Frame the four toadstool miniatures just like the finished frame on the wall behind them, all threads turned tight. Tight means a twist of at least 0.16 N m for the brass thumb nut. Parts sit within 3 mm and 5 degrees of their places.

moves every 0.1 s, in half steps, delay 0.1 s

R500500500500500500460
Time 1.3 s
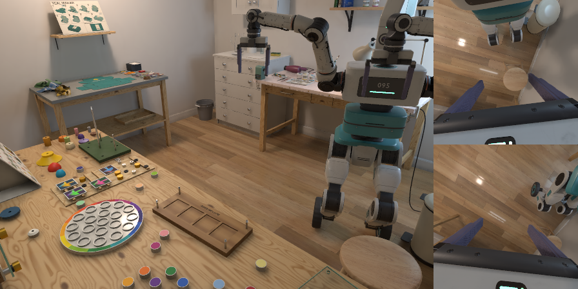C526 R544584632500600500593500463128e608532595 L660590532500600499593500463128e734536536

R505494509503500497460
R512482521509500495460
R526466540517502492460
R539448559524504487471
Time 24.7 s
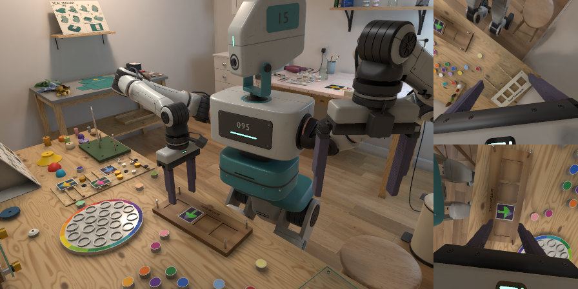C526 R465636443500600499435500424073e419561506 L562584365499600500600501498128e618551402

R407498554502502501500
R408500553501504503500
R406502552
R407502554502502501500e490528581
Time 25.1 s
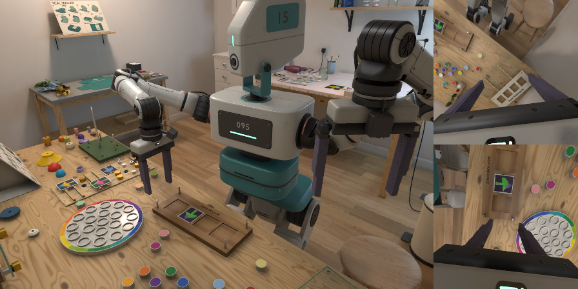C526 R442635456500600499433500426073e413568526 L562584365499600500600501498128e618551402

R407500554502502501500
R408498553502504501500
R406500552
R408502553501502503500
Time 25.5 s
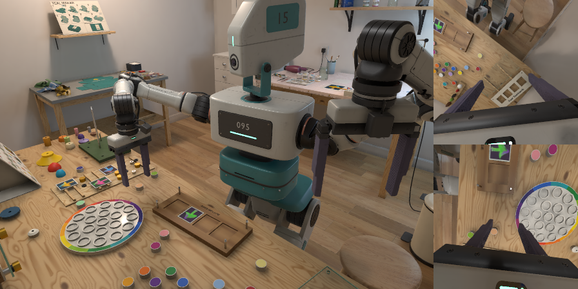C526 R424635467501600500432501427073e412576543 L562584365499600500600501498128e618551402

R408502553501502503500
R406500552e508520541
R407504550502504501500e508514535
R410512549
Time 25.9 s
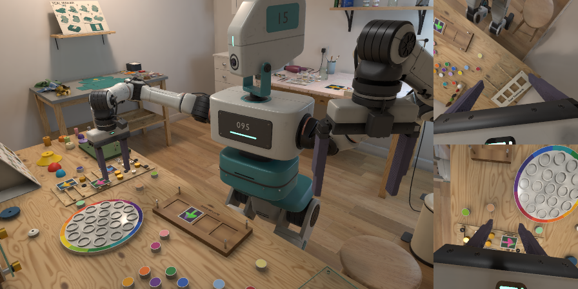C526 R401636480501600500430501429073e414581553 L562584365499600500600501498128e618551402

R420524545501502503500
R440540534501502503500
R464544521
R483536508
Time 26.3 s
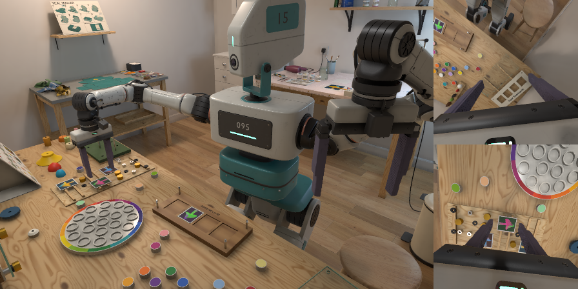C526 R388643488501600500429501429073e415586557 L562584365499600500600501498128e618551402

R495522502
R498510499
hold
hold
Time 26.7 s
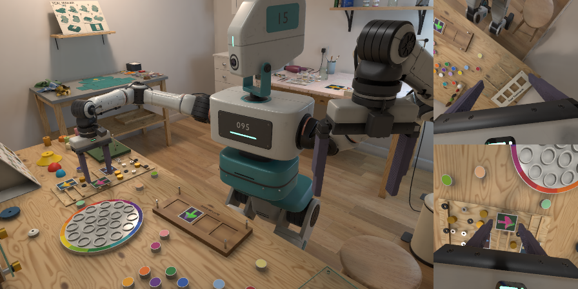C526 R386647488500600500429500429073e415586557 L562584365499600500600501498128e618551402

hold
R500504500500502500500
R501510498
R500516500
R500518500
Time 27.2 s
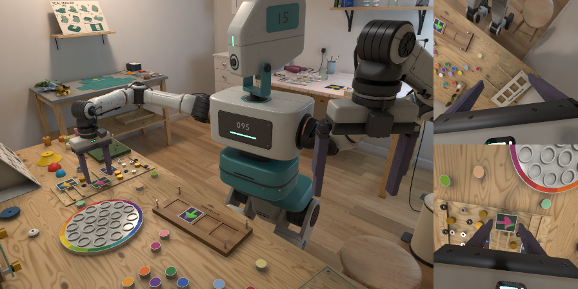C526 R386648488500600500428500430073e414587557 L562584365499600500600501498128e618551402

R500516500
R500512500
hold
R500504500
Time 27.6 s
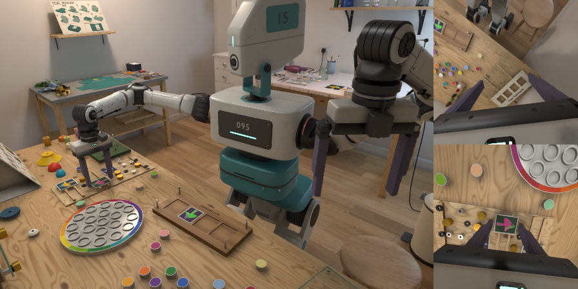C526 R386651488500600500428500430073e414587557 L562584365500600500600500498128e618551402

R500502500500500500481
hold
hold
hold
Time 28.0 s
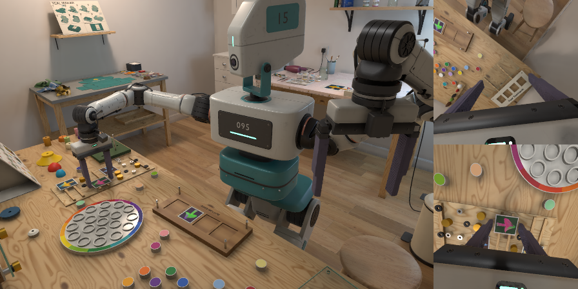C526 R386652488500600500428500430071e414587557 L562584365499600500600501498128e618551402

hold
hold
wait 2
R500484500
R503464499
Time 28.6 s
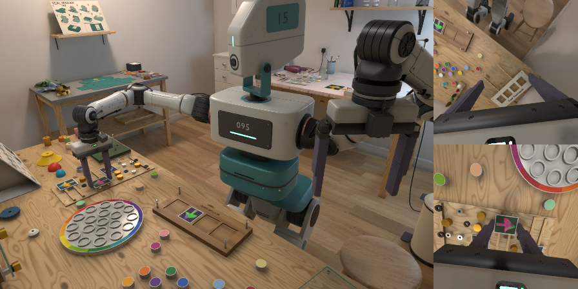C526 R386651488500600501428501430063e414587557 L562584365499600500600501498128e618551402

R516444490
R534432478500498500500
R558444465e498470481
R578464454500498500500
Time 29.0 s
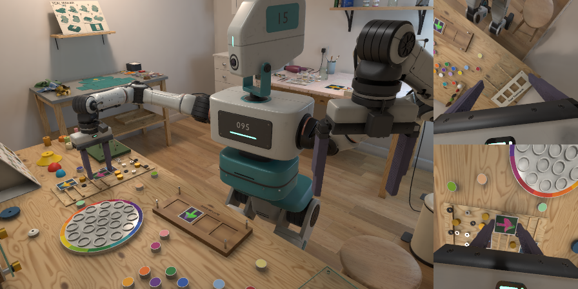C526 R392639485500600500429500430063e414583555 L562584365500600500600500498128e618551402

R588482448
R591496445499498497500
R592500443499496497500
R592500443e495468449
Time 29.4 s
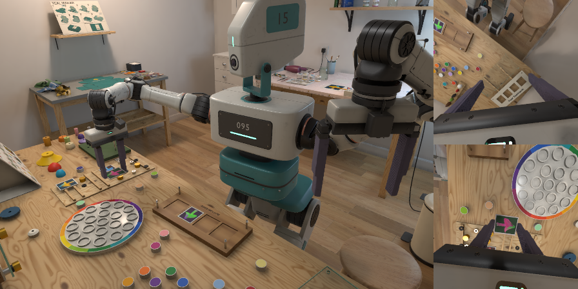C526 R411635473500600500430500428063e412577546 L562584365500600500600500498128e618551402

R591500445e498464442
R591502445498498499500e500468436
R591502445e504470429
R591500445499498497500e508468425
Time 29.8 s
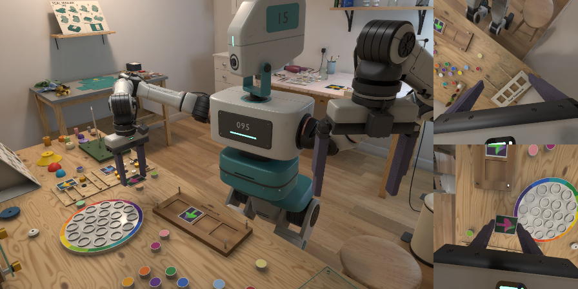C526 R432636461499600500431500427063e413569531 L562584365500600500600500498128e618551402

R589500444499496497500
R589500444
R589500444498498499500
R591498445e533472414
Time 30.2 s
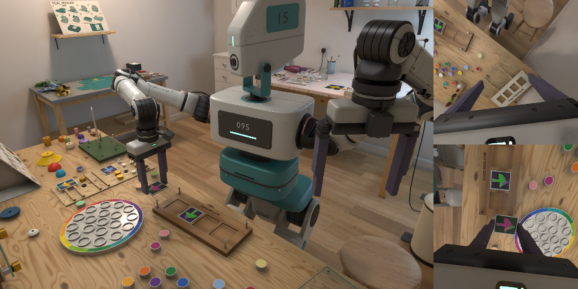C526 R452636448500600500433500426063e417563511 L562584365500600500600500498128e618551402

R591498445498498499500e542474413
R589500444498496499500e545482415
R589504444e551486418
R586506447
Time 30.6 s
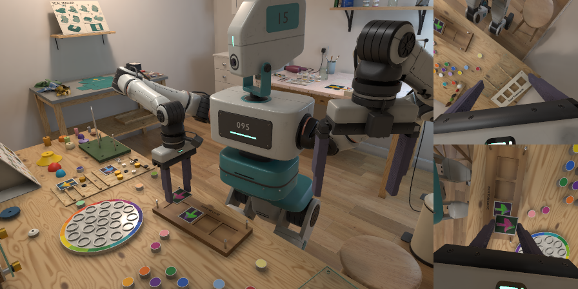C526 R475636435499600500434500425063e428558492 L562584365500600500600500498128e618551402

R575512455498498499500
R560522464
R534526478
R512524492
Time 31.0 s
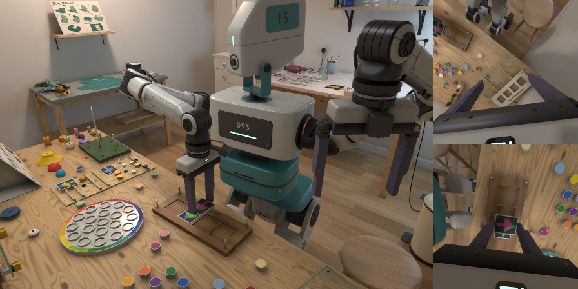C526 R488639427499600500435500424063e436559480 L562584365500600500600500498128e618551402

R501516498
R500506500500498500500
hold
hold
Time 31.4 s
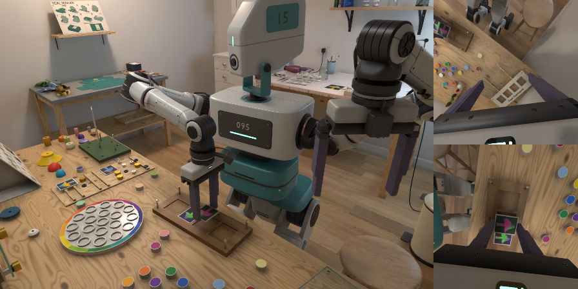C526 R488642427500600500436500424063e436560479 L562584365500600500600500498128e618551402

R499506502
R498516499
R498524499
R500526500
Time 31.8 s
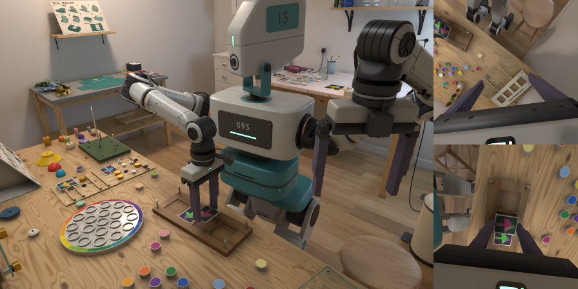C526 R488645427500600500436500423063e436562478 L562584365499600500600501498128e618551402

R502524501
R500520500
R500516500
R500512500
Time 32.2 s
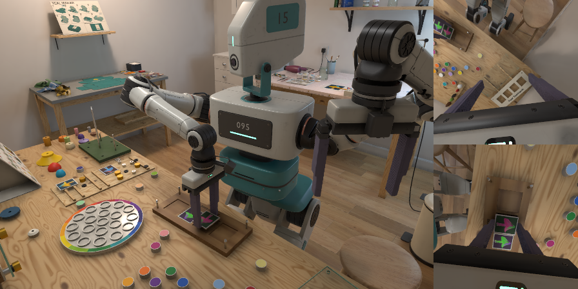C526 R488649427500600500436500424063e436564477 L562584365499600500600501498128e618551402

R500508500
R500506500
hold
R500502500
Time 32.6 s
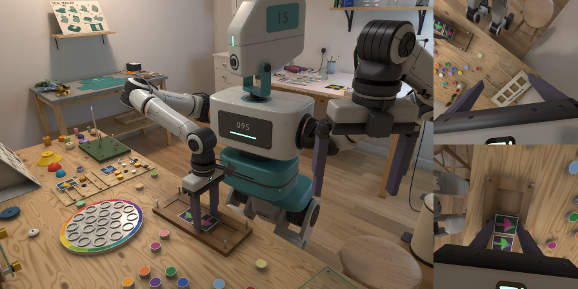C526 R488651427500600500436500424063e436565477 L562584365499600500600501498128e618551402

hold
hold
hold
R500500500501500498510
R500500500501500498507
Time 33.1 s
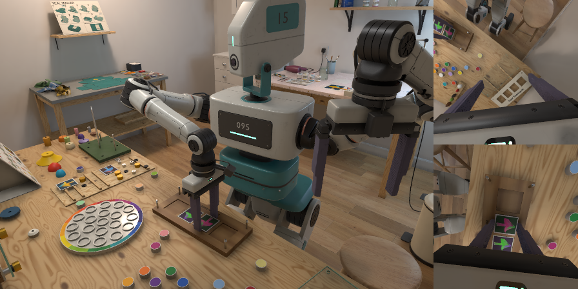C526 R488651427500600500436500423063e435565477 L562584365499600500600501498128e618551402

hold
hold
hold
hold
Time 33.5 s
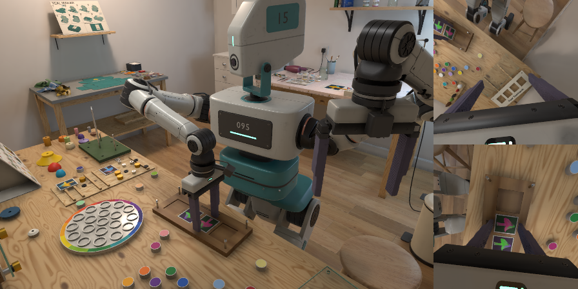C526 R488651427500600500436500423070e435565477 L562584365499600500600501498128e618551402

R500490500
R500476500
R495454502
R489432506e500466524
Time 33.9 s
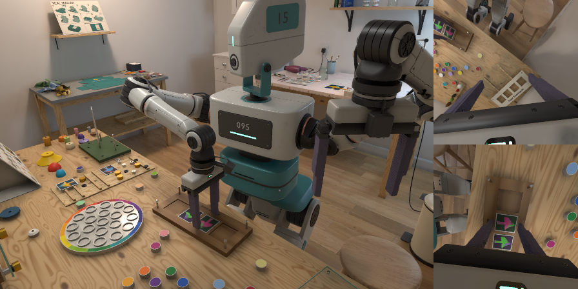C526 R488646427500600500436500423070e435563479 L562584365499600500600501498128e618551402

R467434516500502500500
R434458529
R411482541
R405494545502502501500
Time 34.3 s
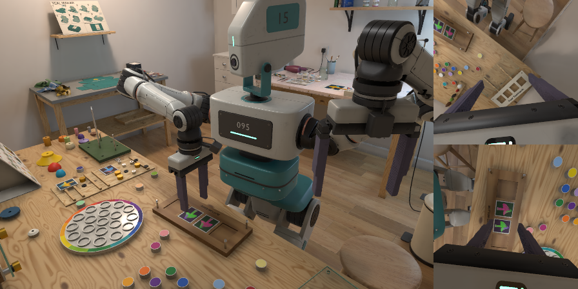C526 R475636433501600499435500424070e427559491 L562584365499600500600501498128e618551402

R404498546
R405500545e459512580
R405502545500502500500
R406500543
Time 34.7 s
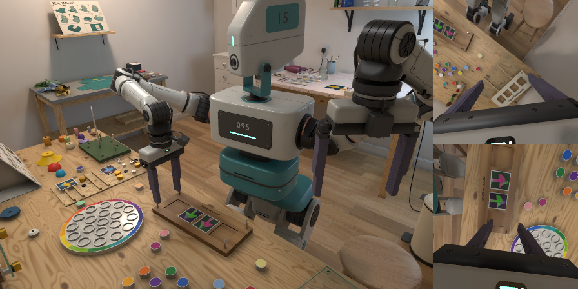C526 R451635444501600499434500425070e417563509 L562584365499600500600501498128e618551402

R403500544501502503500
R403500544501502503500
R405500545502502501500e487520567
R405502545502502501500e492518560
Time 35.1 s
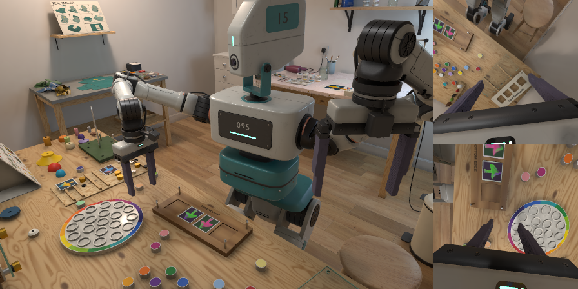C526 R429635454501600500433500426070e413569526 L562584365499600500600501498128e618551402

R404500542
R406500543501502503500
R406500543502504501500
R405500545
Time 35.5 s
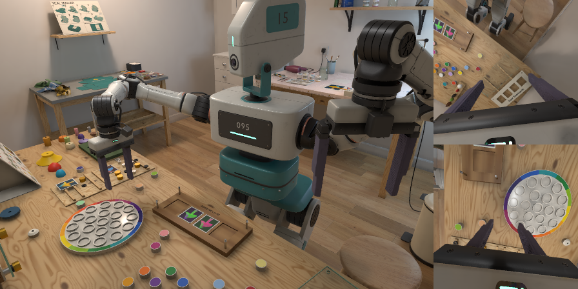C526 R408635463501600500431501427070e412575537 L562584365499600500600501498128e618551402

R403500544499502502500
R404500542499502502500e502508525
R406500543
R406500543501502503500
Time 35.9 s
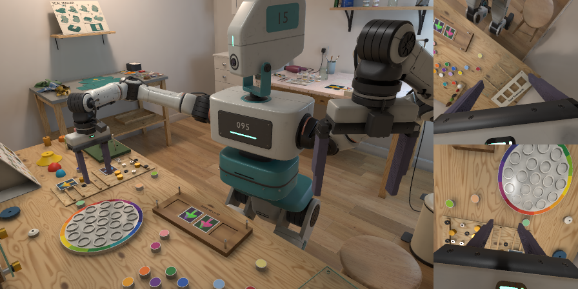C526 R389635472501600500431500428070e412578543 L562584365499600500600501498128e618551402

R403500544
R403500544
R406504543501502503500
R407512541
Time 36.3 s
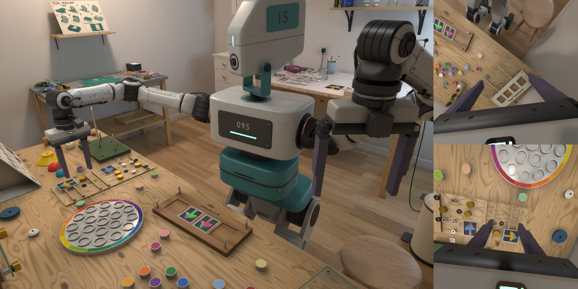C526 R368636482501600500430500429070e411579542 L562584365499600500600501498128e618551402

R418524535499502502500
R437538526e495504478
R459542517501502503500
R480534504
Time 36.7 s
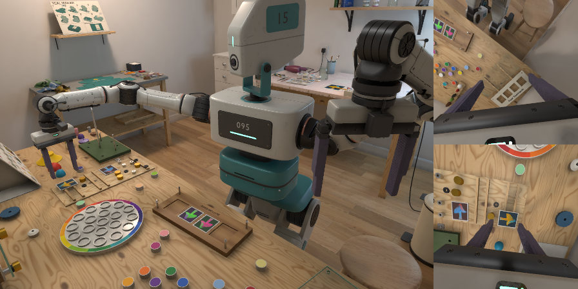C526 R354643488501600500429500430070e410581537 L562584365499600500600501498128e618551402

R495524502
R498510499
hold
hold
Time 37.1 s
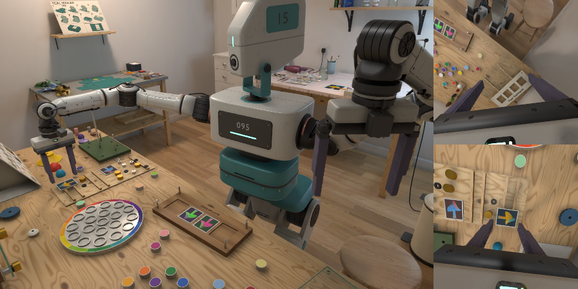C526 R353646488500600500429500430070e410582537 L562584365499600500600501498128e618551402

hold
R508500493
R516500483
R517500481
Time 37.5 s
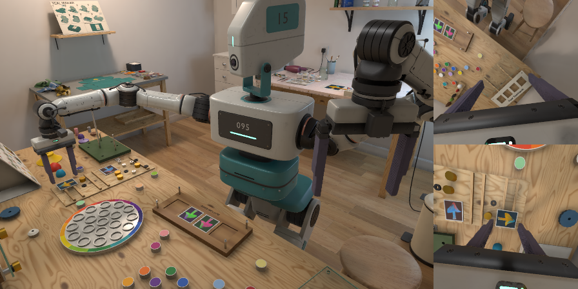C526 R355646487500600500429500430070e410582538 L562584365500600500600500498128e618551402

R514500484
R508500493
R503500497
hold
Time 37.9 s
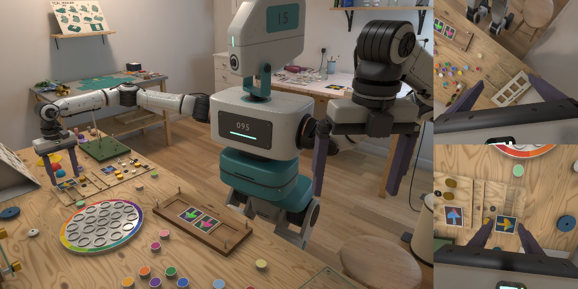C526 R357646484500600500429500430070e410582538 L562584365500600500600500498128e618551402

hold
R500506500
R500512500
R500518500
R500520500
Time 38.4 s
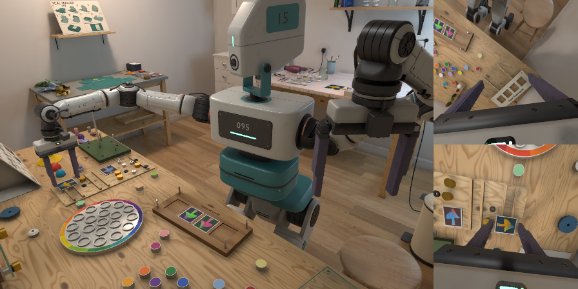C526 R357649484500600500429500430070e410582538 L562584365499600500600501498128e618551402

R500516500
R500510500
R500506500
R500506500501500498484
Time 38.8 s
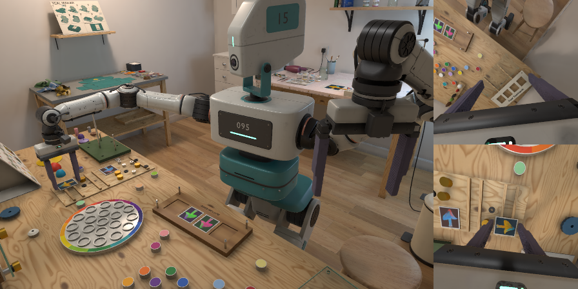C526 R357651484500600500429500430070e410583538 L562584365499600500600501498128e618551402

hold
hold
hold
hold
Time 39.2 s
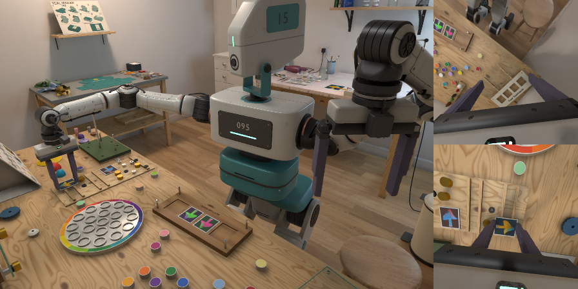C526 R357651484500600500429500430054e410583537 L562584365499600500600501498128e618551402

hold
hold
R500504500500500500500
hold
hold
R500500500
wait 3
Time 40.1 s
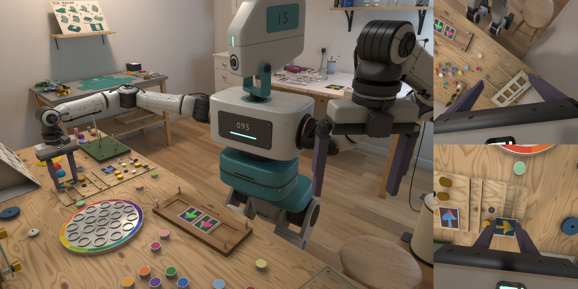C526 R357651484500600500429500430054e410583537 L562584365499600500600501498128e618551402

R500502500500500500515
hold
hold
hold
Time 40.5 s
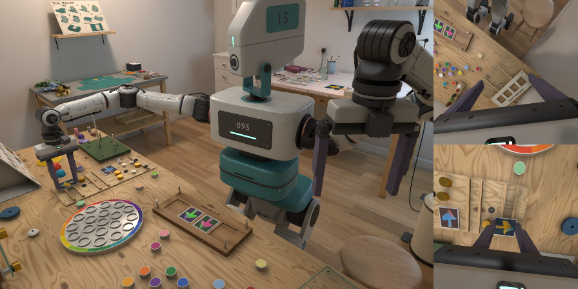C526 R357651484500600500429500430054e410583538 L562584365499600500600501498128e618551402

hold
hold
R500496500
R500488500
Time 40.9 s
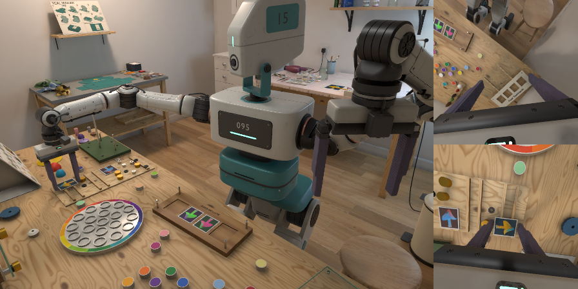C526 R357651484500600500429500430069e410583537 L562584365499600500600501498128e618551402

R496482505
R489482515500498500500
R484484521
R484488517500498500500
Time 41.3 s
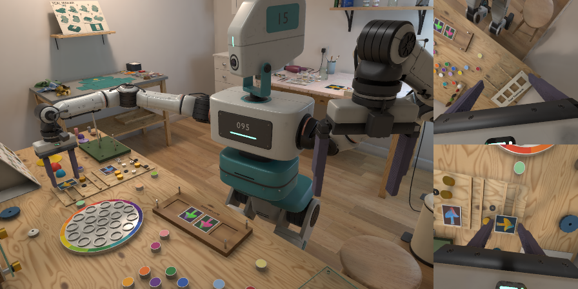C526 R354647487500600500429500429069e410582538 L562584365499600500600501498128e618551402

R489494510
R496498505
hold
hold
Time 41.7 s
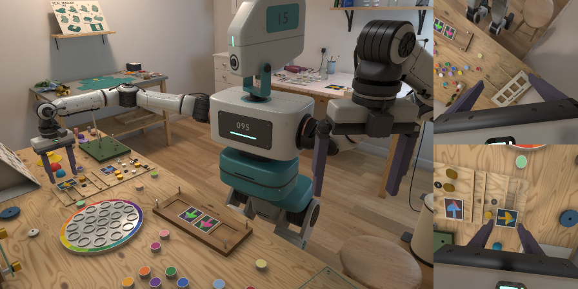C526 R353646488500600500430500429069e410582538 L562584365499600500600501498128e618551402

R500506500
R500512500
R500518500
R500520500
R500516500
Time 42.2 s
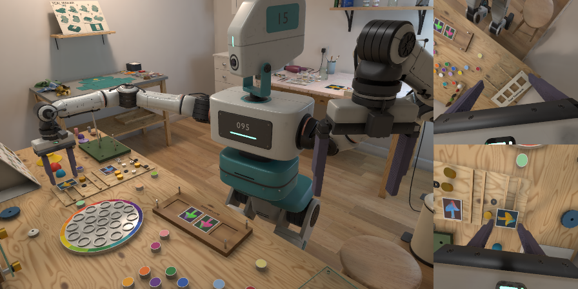C526 R353649489500600500430500429069e410584538 L562584365499600500600501498128e618551402

R501510498
R501506498
R500504500
hold
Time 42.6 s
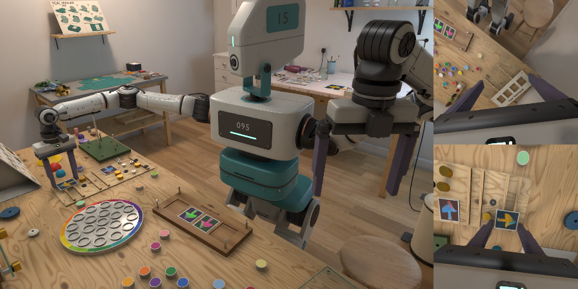C526 R353652488500600500430500429069e410584538 L562584365499600500600501498128e618551402

R500500500500498500485
hold
R500500500500500500500
hold
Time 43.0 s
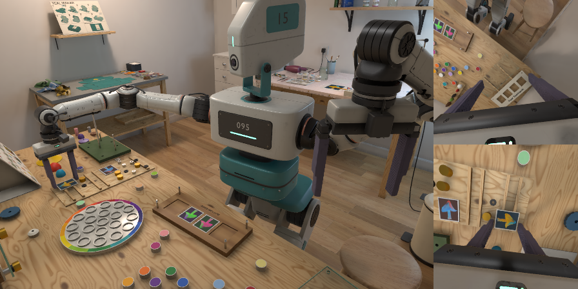C526 R353652488500600500430500428063e410584538 L562584365499600500600501498128e618551402

hold
hold
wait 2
R500482500
R503462499
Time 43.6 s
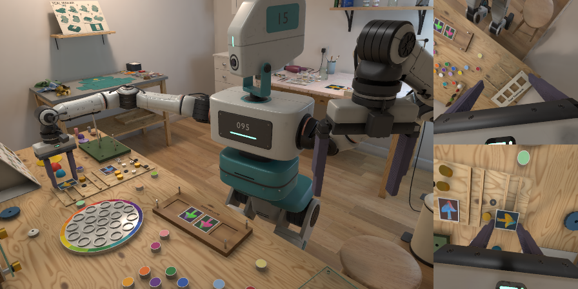C526 R353649488500600500430500428063e410584538 L562584365500600500600500498128e618551402

R520442489
R540430479
R567444469500498500500
R587468458
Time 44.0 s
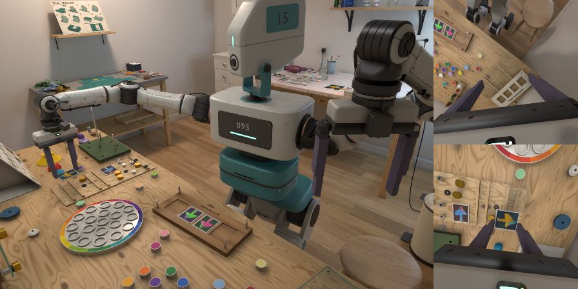C526 R364637483499600500431499428063e411580541 L562584365500600500600500498128e618551402

R596486454501498498500e505488513
R598496453e504488506
R601502452e502494501
R601502452499498497500e501494494
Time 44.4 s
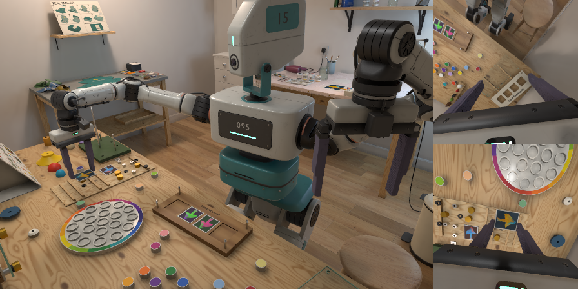C526 R383635474499600500431500427063e412578543 L562584365500600500600500498128e618551402

R601500452e500488485
R602500450
R599502451
R599502451499498497500
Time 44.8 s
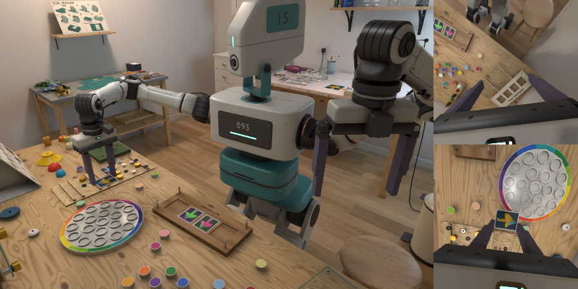C526 R406635463499600500432500427063e412575538 L562584365500600500600500498128e618551402

R599500451
R599500451e506470448
R598500453501498498500
R598500453
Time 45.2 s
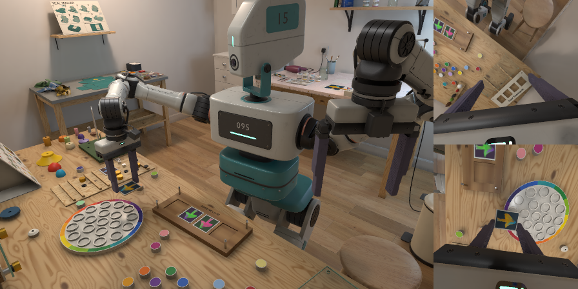C526 R428635452500600501433500426063e413569526 L562584365500600500600500498128e618551402

R598502453498498499500
R598500453498498499500
R598498453e526476424
R598500450e533474423
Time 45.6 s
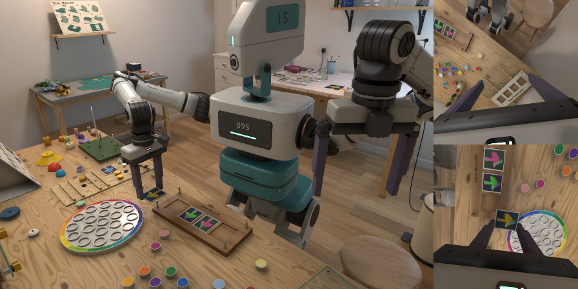C526 R453635440499600501434500425063e417564509 L562584365500600500600500498128e618551402

R598500453499498497500e539478423
R598500453
R598498453498498499500
R598500453
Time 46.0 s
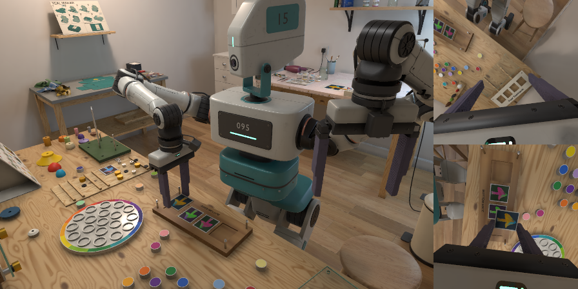C526 R472635431500600501435500424063e428560491 L562584365500600500600500498128e618551402

R598502453
R594504453498498499500
R583512457e562498440
R568522467
